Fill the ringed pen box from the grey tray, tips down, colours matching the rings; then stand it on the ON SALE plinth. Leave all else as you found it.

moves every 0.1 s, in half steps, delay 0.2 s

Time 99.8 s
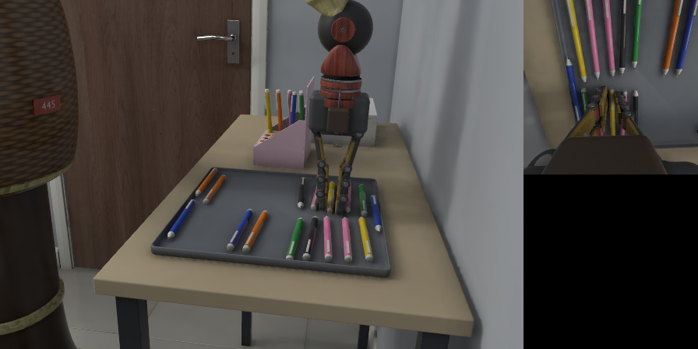C520 R532582444500600500401500516014e471427459

hold
hold
hold
hold
hold
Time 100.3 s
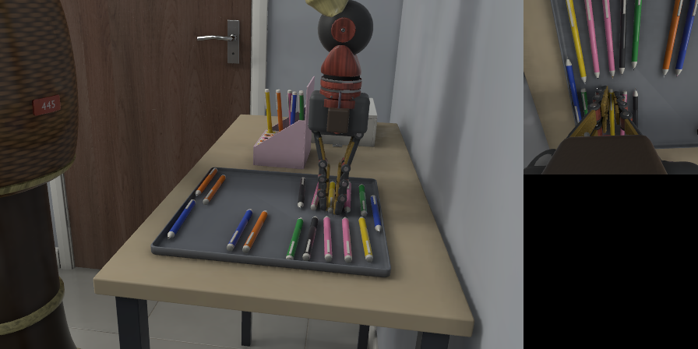C520 R532582444500600500401500516010e471427459

R497494499
R497480499
R497466499
R497450499
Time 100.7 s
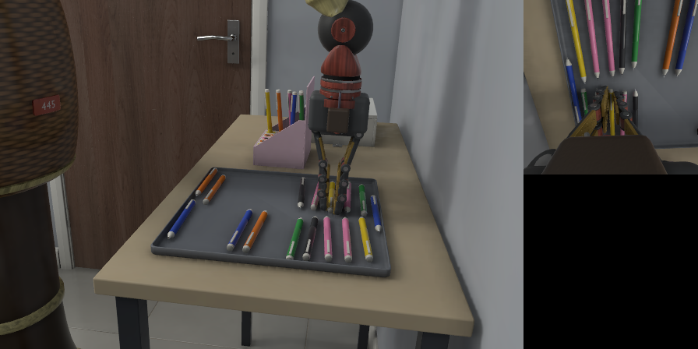C520 R532581444500600500401500516009e471426459

R496448500
R497462499
hold
hold
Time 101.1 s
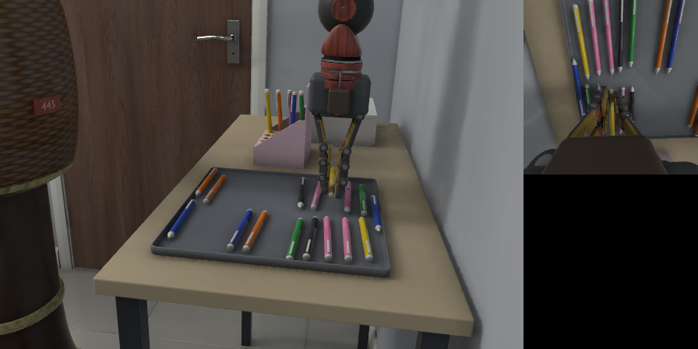C520 R532572444500600500401501516009e469419460

hold
R494486510499498498500
R490474523499492494500
R483458541497482486500
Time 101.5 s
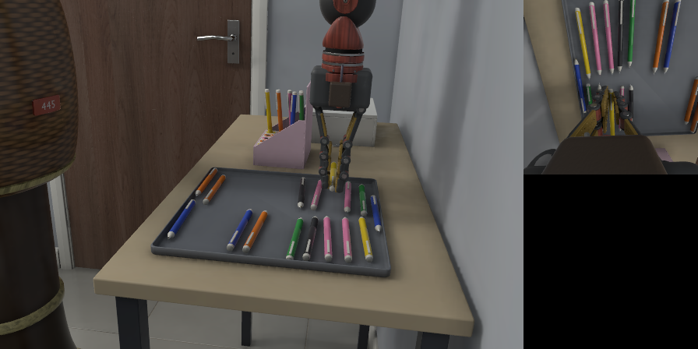C520 R532572444500600500401500516009e468418460

R476452553493472479500
R476450558492464471500
R476458553491462469500
R480468544490468472500
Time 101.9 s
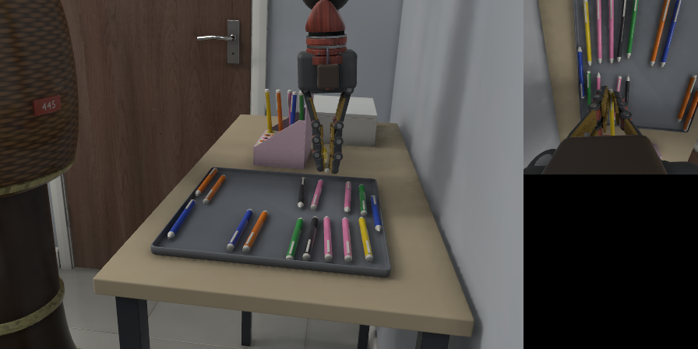C520 R529564453513599497401513500009e463404467

R484474538493474477500
R486478534492476480500
R484476540488472477500
R479472551484468470500
